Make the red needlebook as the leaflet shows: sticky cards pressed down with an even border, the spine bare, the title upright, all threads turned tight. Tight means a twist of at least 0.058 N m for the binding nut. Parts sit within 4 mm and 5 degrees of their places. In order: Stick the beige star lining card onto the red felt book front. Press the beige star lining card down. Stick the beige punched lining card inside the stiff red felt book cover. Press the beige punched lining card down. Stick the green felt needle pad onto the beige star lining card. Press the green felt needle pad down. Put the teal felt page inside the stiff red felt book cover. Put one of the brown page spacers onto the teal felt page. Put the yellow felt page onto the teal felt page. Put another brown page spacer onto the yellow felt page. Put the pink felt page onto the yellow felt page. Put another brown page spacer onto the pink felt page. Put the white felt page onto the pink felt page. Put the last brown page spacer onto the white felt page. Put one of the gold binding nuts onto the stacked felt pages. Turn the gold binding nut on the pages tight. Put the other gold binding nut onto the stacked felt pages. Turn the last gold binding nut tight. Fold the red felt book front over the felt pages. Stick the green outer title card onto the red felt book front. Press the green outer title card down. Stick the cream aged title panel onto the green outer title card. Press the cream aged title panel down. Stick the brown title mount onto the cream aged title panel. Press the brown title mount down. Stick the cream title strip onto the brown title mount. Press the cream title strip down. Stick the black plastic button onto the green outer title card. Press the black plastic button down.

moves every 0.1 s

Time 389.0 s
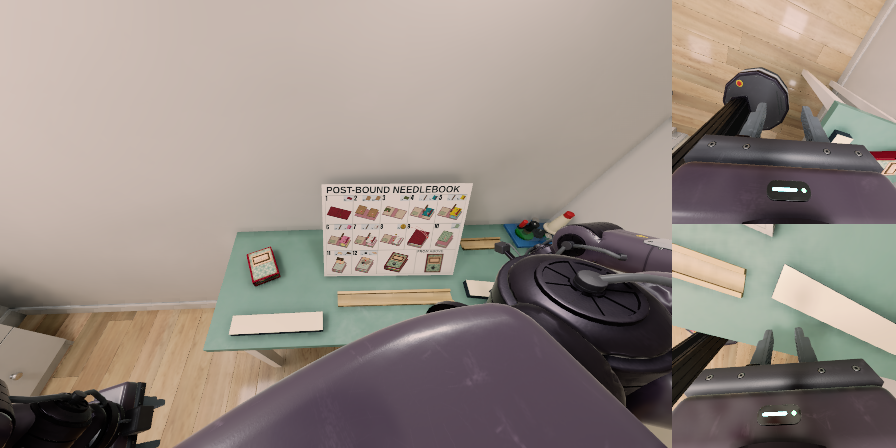C551 R615653307500600499592500540030e621535252 L416641246500600500471500596050e378549188 E471552

R559500504e500497503
R559500504e501500507
R559500505e502502510
R559500505e503504515
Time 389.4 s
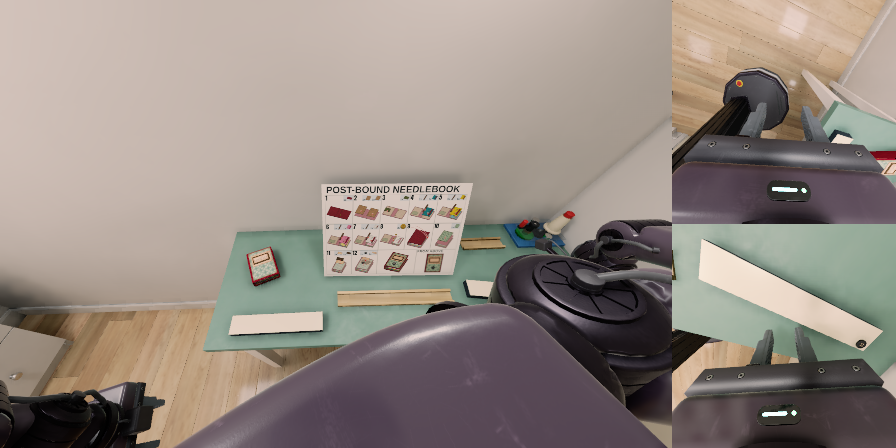C551 R641653309500600499592501540030e622534255 L416641246500600500471500596050e378549188 E471552

R560500504e503505520
R560500504e503508526
R555500504e502510528
R549500503e501512528
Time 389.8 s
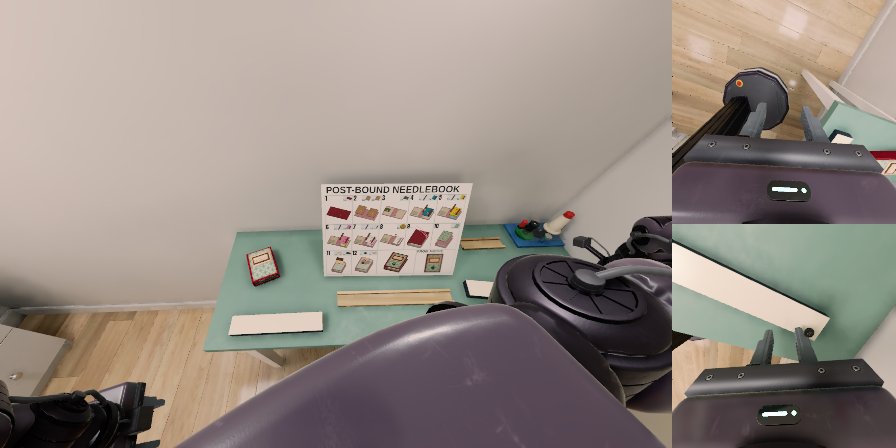C551 R666654310499600499592501540030e623538266 L416641246500600500471500596050e378549188 E471552

R537499502e500512524
R524498501501499499500
R512499500
R504499499
